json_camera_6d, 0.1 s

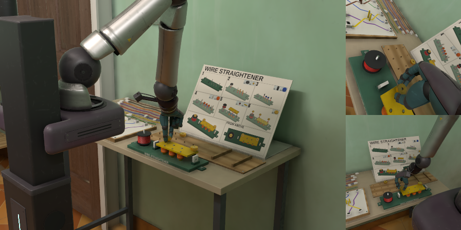R -20 79 1679, -1 96 30, 18 -29 94, 21, tips 18 27 125, 24 61 126, 7 65 126, -10 43 56, -22 42 51. Base. Camera 632, 0 -95 -30
{"arm": {"position": [-0.020, 0.079, 1.679], "rotation": [-0.984, -0.059, 0.170, 0.180, -0.290, 0.940], "gripper": 0.021, "thumb": [0.018, 0.027, 0.125], "index": [0.024, 0.061, 0.126], "middle": [0.007, 0.065, 0.126], "ring": [-0.010, 0.043, 0.056], "little": [-0.022, 0.042, 0.051]}, "base": [0.000, 0.000, 0.000]}

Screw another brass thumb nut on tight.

{"arm": {"position": [-0.018, 0.078, 1.679], "rotation": [-0.985, -0.051, 0.165, 0.173, -0.291, 0.941], "gripper": 0.032, "thumb": [0.017, 0.021, 0.124], "index": [0.024, 0.069, 0.125], "middle": [0.007, 0.072, 0.125], "ring": [-0.010, 0.043, 0.057], "little": [-0.022, 0.042, 0.051]}, "base": [0.000, 0.000, 0.000]}
